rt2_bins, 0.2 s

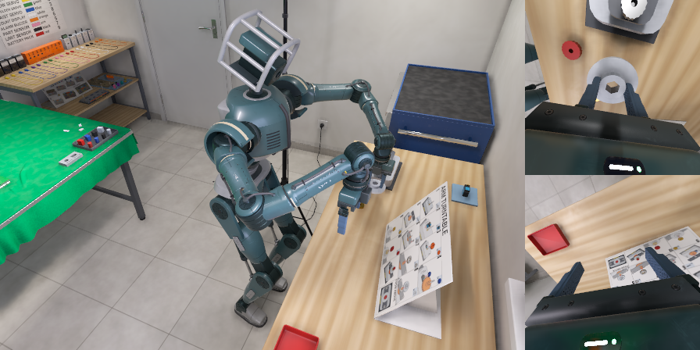R 487 -252 312, 0 0 -100, 0 100 0, 110. L 455 225 81, -1 1 -100, 100 4 -1, 43. Base. Camera 669 -993 1037, -42 67 -61, 86 51 -3

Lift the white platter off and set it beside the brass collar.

0 128 128 128 128 128 128 0 128 128 104 128 128 128 179 128 128 128
